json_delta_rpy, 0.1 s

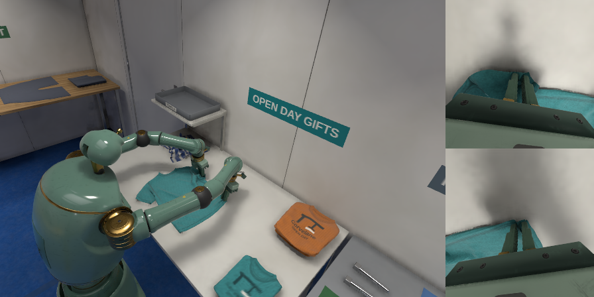R 670 -183 17, -22 0 -98, -2 -100 1, 10. L 694 48 18, 17 -1 -98, 1 -100 1, 10. Base. Camera -7 -887 997, 56 61 -56, 76 -65 5

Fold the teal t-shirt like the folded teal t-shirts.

{"right": {"position": {"x": -0.1, "y": 1.3, "z": -0.8}, "rotation": {"roll": 0.2, "pitch": 0.3, "yaw": 0.4}, "grip": 0.07}, "left": {"position": {"x": 0.1, "y": 1.3, "z": -0.4}, "grip": 0.07}}
